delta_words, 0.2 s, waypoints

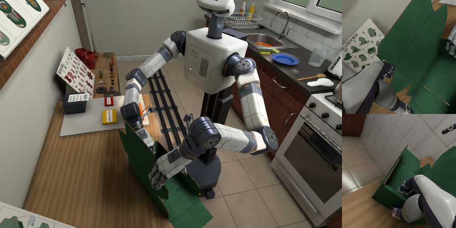R -71 761 620, 2 100 -2, 63 -3 -78, 24, tips 14 27 124, 21 64 125, 4 67 125, -13 64 122, -28 64 109. L 26 595 389, 9 100 2, 97 -9 23, 91, tips 15 6 125, 21 -100 125, 4 -100 125, -12 -101 122, -28 -99 105. Base. Camera 1654, 3 64 77, 100 -5 0

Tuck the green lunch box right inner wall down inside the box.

R left 6 down 4 near 6 tipaway 5 tipleft 4 close 19t503530489i499484495m500491497r501495499l500498500 L right 0 cw 1 close 1t500500500i500501501m500500500r500499500l500499500 B500500500
